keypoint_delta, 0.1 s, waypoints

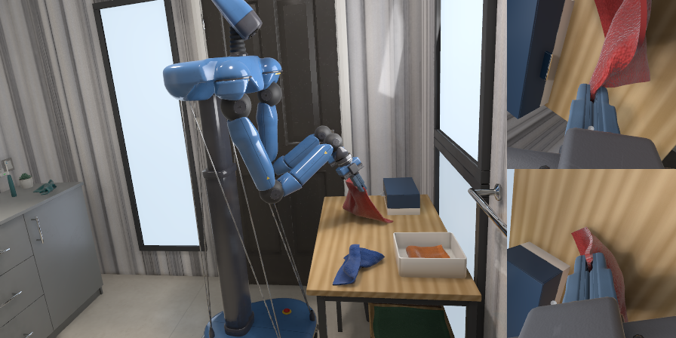R 391 535 1591, 47 88 -10, -86 43 -28, 5. L 384 535 1800, 46 88 -10, -88 47 5, 4. Base. Camera 712, -3 25 97, 99 11 0

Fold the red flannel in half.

R493475463518485490510495498 L507472471510494498502498498 B500500500
